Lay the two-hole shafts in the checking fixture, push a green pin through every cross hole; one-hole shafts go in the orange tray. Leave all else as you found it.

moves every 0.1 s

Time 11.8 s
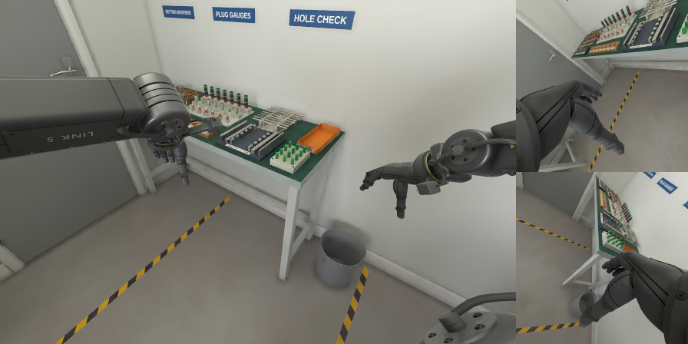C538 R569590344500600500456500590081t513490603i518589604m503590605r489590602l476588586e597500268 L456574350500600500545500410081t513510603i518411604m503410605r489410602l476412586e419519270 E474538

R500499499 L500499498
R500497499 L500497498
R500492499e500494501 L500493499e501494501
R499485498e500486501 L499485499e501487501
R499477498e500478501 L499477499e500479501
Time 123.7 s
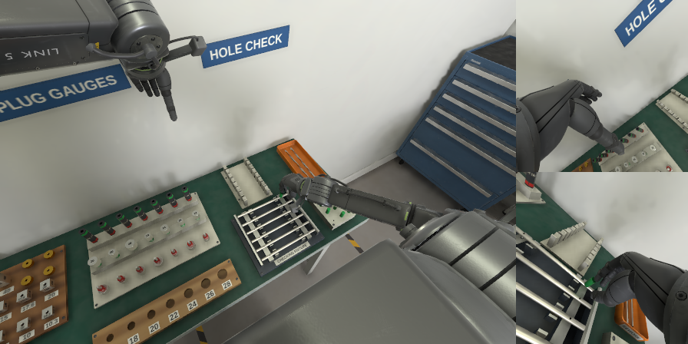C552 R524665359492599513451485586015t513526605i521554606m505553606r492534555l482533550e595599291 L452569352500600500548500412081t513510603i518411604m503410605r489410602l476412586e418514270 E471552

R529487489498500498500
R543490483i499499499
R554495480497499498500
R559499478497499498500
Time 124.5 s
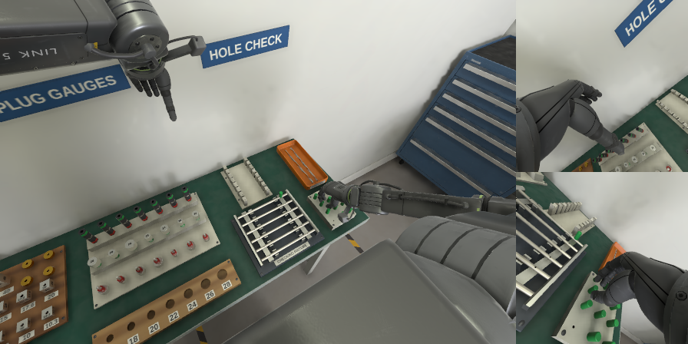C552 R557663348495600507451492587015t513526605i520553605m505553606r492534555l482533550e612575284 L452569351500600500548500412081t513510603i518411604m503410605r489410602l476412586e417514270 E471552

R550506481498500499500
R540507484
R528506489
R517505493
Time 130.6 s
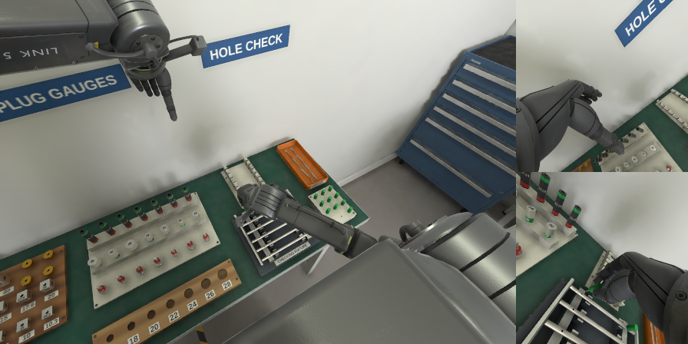C552 R489660343497600506450493587005t511530605i519548605m503547606r492534555l482533550e570618285 L452569351500600500548500412081t513510603i518411604m503410605r489410602l476412586e418514270 E471552

hold
R499502498499500498500
R497505498499500496500
R496507497498500494500
R496507498498500493500
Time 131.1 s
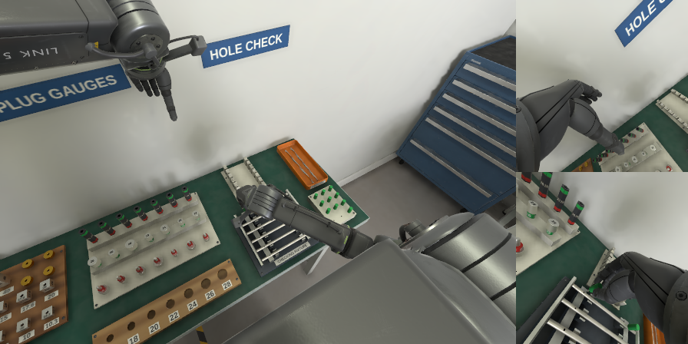C552 R489661343501600504450497587005t511530605i519548605m503547606r492534555l482533550e568619286 L452569351500600500548500412081t513510603i518411604m503410605r489410602l476412586e418514270 E471552

R497505498
hold
hold
hold
hold
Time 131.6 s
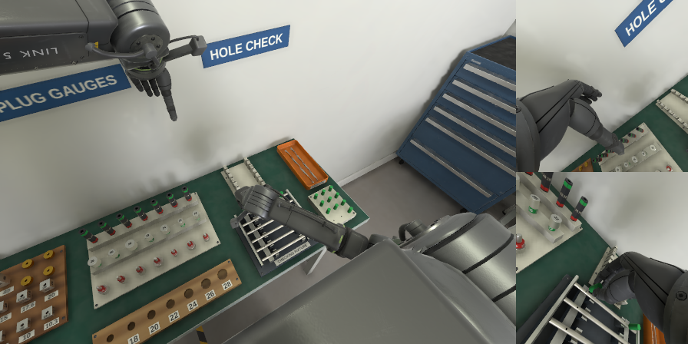C552 R488663343504600503450500587005t511530605i519548605m503547606r492534555l482533550e566619287 L452569351500600500548500412081t513510603i518411604m503410605r489410602l476412586e418514270 E471552

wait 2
R500501500
R500503500
R500504500
R500504499
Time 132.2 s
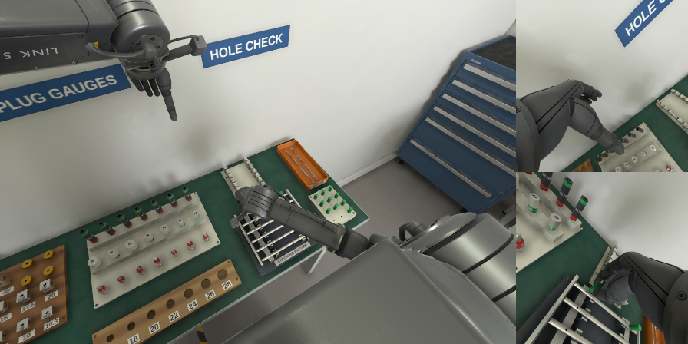C552 R488663343504600503450499587005t511530605i519548605m503547606r492534555l482533550e566619287 L452569351500600500548500412081t513510603i518411604m503410605r489410602l476412586e418514270 E471552

hold
R500501498
hold
hold
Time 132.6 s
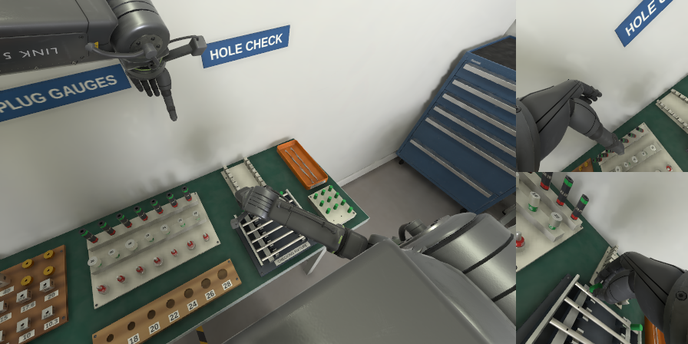C552 R488664343504600503450499587005t511530605i519548605m503547606r492534555l482533550e566620286 L452569351500600500548500412081t513510603i518411604m503410605r489410602l476412586e418514270 E471552

hold
R500502499
R501504499499500501500
R501507499
R501508499
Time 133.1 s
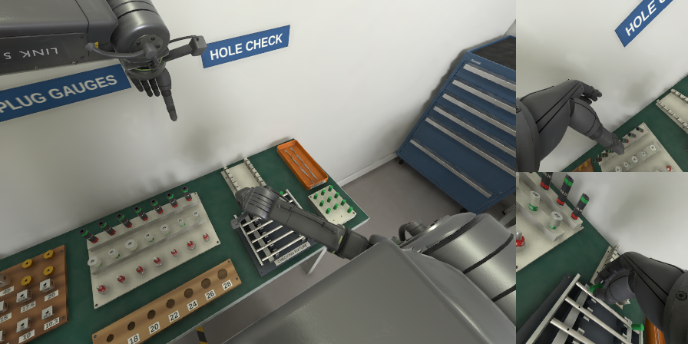C552 R488665343504600503450500587005t511530605i519548605m503547606r492534555l482533550e566620286 L452569351500600500548500412081t513510603i518411604m503410605r489410602l476412586e418514270 E471552

hold
R500504499
hold
hold
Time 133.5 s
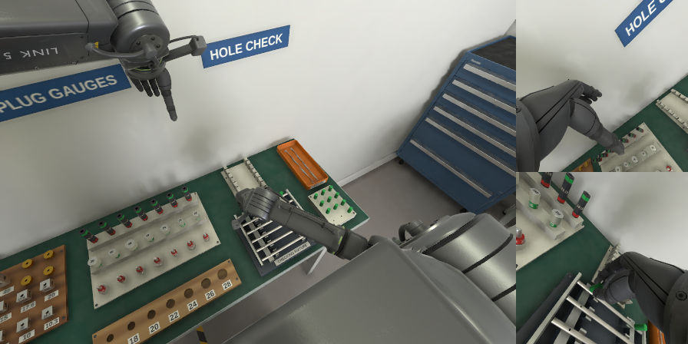C552 R489666343503600502450500587005t511530605i519548605m503547606r492534555l482533550e566620286 L452569351500600500548500412081t513510603i518411604m503410605r489410602l476412586e418514270 E471552

hold
Rt501500500i499500501
Ri499500500
R500499499t500499500i500500499m500501500
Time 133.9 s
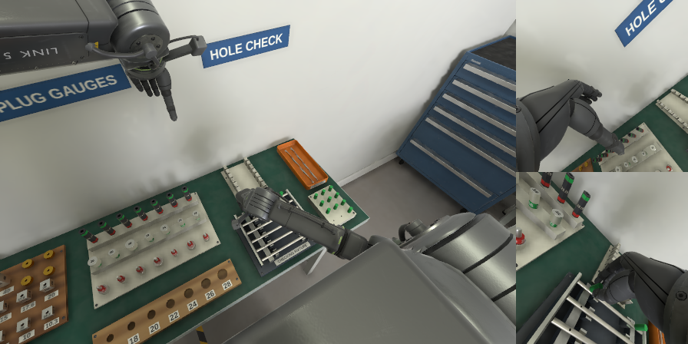C552 R489666343503600502450500587007t511529605i518550606m503547606r492534555l482533550e566620286 L452569351500600500548500412081t513510603i518411604m503410605r489410602l476412586e418514270 E471552

R500497498t500499500i500500499m500502500
R501489498501500501500t500499500i500501500m500503500
R503483497503500502500t500498500i500502500m500503500
R507484494506500506500t500497500i500503500m499504500
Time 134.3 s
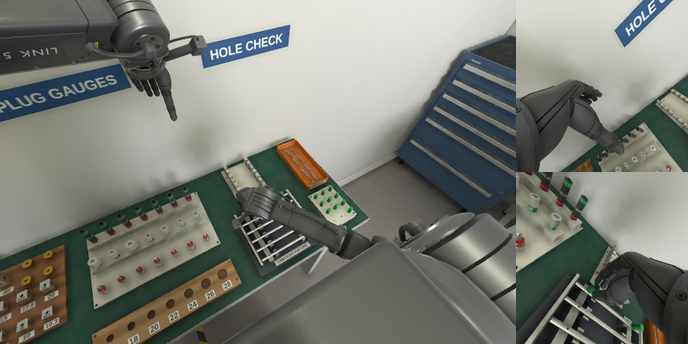C552 R489663342502600504450498587011t511527605i518551605m503551606r492534555l482533550e567619286 L452569351500600500548500412081t513510603i518411604m503410605r489410602l476412586e418514270 E471552

R511490492509500509500t500497500e524495486
R511500492508500509500t501498500i501501500m501502500
R508508494506500506500
R504514496i501500500
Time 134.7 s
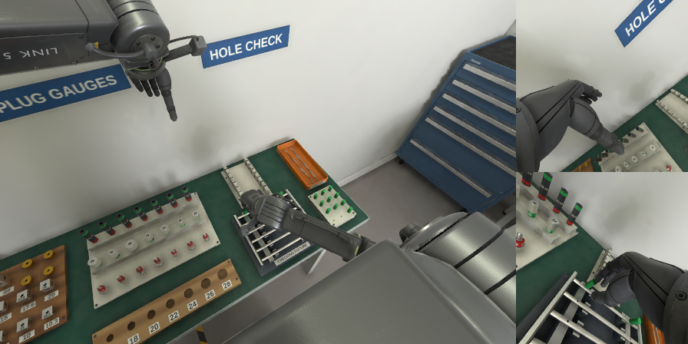C552 R492663341494599512451487586015t512525605i519553605m504553606r492534555l482533550e573618281 L452569351500600500548500412081t513510603i518411604m503410605r489410602l476412586e418514270 E471552

R501516498m501500499
R500515498t501501500
R500512498500500500500m501500500
R501511498i501501501
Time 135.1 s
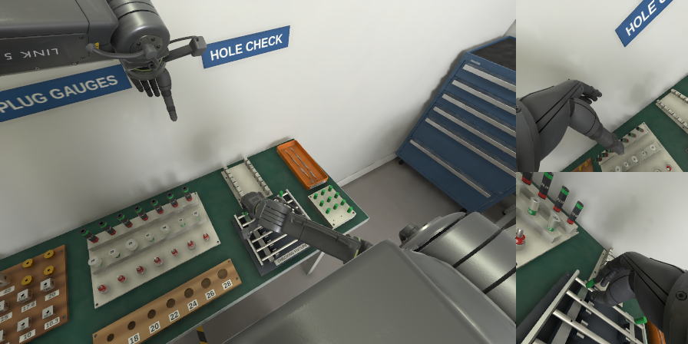C552 R492666342492599513451484586014t513526605i519552604m505553605r492534555l482533550e573619280 L452569352500600500548500412081t513510603i518411604m503410605r489410602l476412586e418514271 E471552

hold
Ri501502502
hold
hold
hold
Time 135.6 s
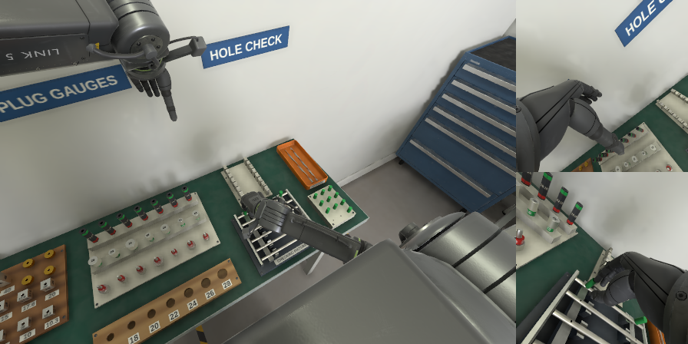C552 R491666342491599514451483586014t513526605i520552605m505553605r492534555l482533550e573619281 L452569352500600500548500412081t513510603i518411604m503410605r489410602l476412586e418514271 E471552

R501507498
R502503498i501503502
R505495499i501503502
R512489500i501503501
R527487501
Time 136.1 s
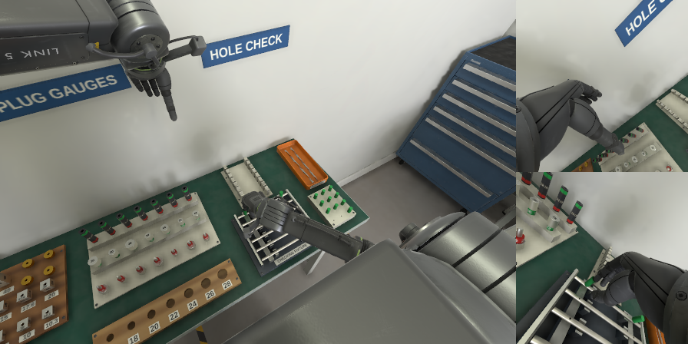C552 R493664341492599513451485586015t513526605i521555607m505553605r492534555l482533550e575618280 L452569352500600500548500412081t513510603i518411604m503410605r489410602l476412586e418514270 E471552

R542487502499500499500i500500499
R556492501498500499500i499498499
R563497502
R567500504498500499500
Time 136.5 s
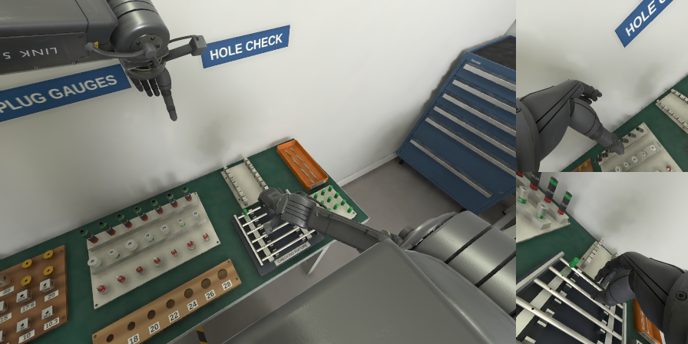C552 R508662342493599511451487586015t513526605i520554606m505553605r492534555l482533550e588610280 L452569351500600500548500412081t513510603i518411604m503410605r489410602l476412586e418514270 E471552

R568501505e548454502
R568501505498500498500
R568500504
R568500503498500498500
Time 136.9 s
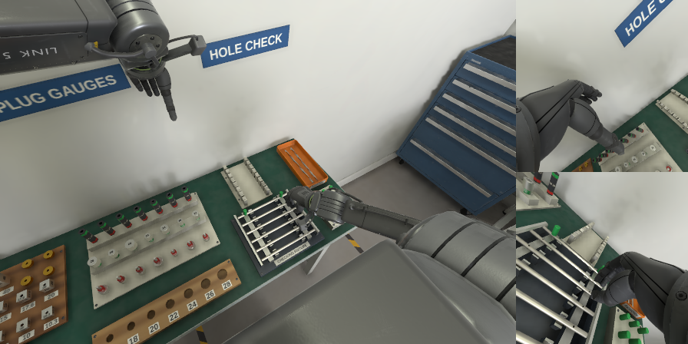C552 R530662344494599509451489586015t513526605i520553606m505553605r492534555l482533550e603595280 L452569351500600500548500412081t513510603i518411604m503410605r489410602l476412586e418514270 E471552

R568500503
R568501503
R568501504499500498500
R567501504498500498500
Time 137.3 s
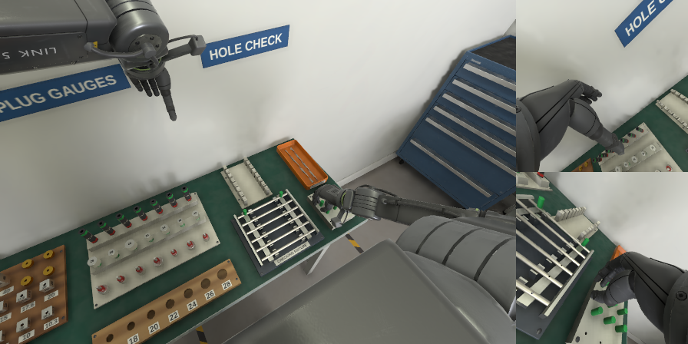C552 R552663345495600508451491587015t513526605i520553606m505553605r492534555l482533550e612579279 L452569351500600500548500412081t513510603i518411604m503410605r489410602l476412586e417514270 E471552

R565502504
R559504504
R551506503
R537506501
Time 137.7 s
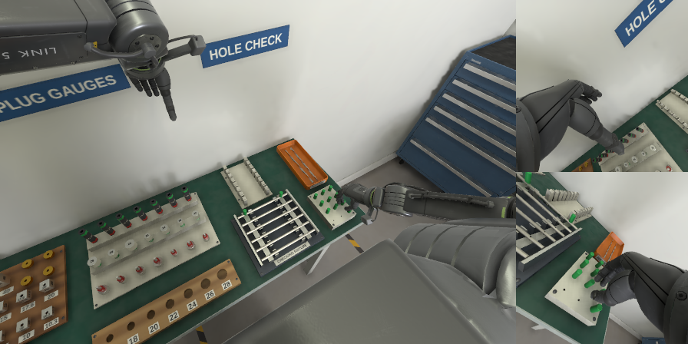C552 R572664347496600506450493587015t513526605i520553606m505553605r492534555l482533550e615569281 L452569351500600500548500412081t513510603i518411604m503410605r489410602l476412586e417514270 E471552

R525505500
R513503499
hold
hold
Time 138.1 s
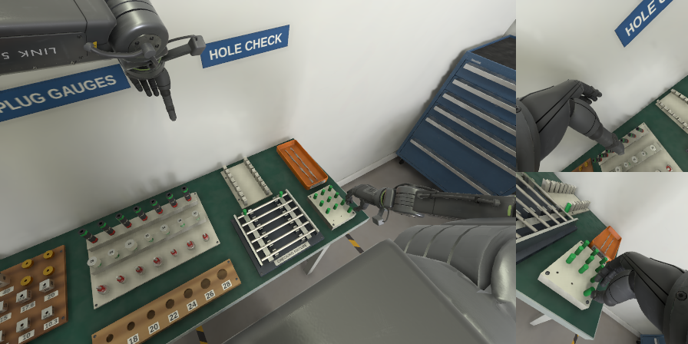C552 R578665347496600506451493587015t513526605i520553606m505553605r492534555l482533550e615568281 L452569351500600500548500412081t513510603i518411604m503410605r489410602l476412586e417514270 E471552

R500499499
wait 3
R500501498
R500504498
R500509498
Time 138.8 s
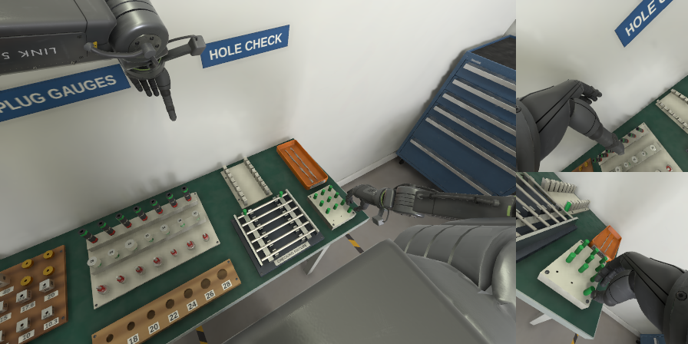C552 R578666347496600506451493587015t513526605i520553606m505553605r492534555l482533550e615568281 L452569351500600500548500412081t513510603i518411604m503410605r489410602l476412586e417514270 E471552

R500512498
R500512498
R500509498
hold
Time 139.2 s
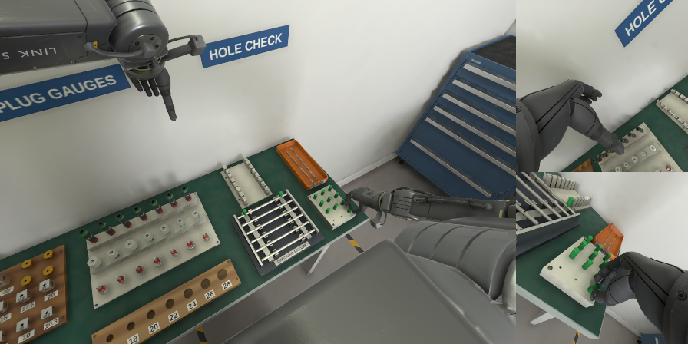C552 R579670347496600506451493587015t513526605i520553606m505553605r492534555l482533550e614572281 L452569351500600500548500412081t513510603i518411604m503410605r489410602l476412586e417514270 E471552

hold
hold
R499499499
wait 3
Rt500504500i498495500m498494500
